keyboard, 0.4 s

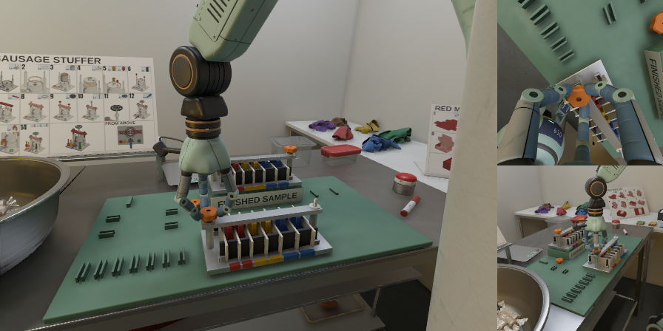R -77 252 425, -1 100 1, 71 0 71, 27, tips 0 -21 145, 17 7 144, -17 18 146. Base. Camera 1225, 1 35 94, 100 -2 0

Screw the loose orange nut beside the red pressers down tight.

> a2 w2 q1 x15
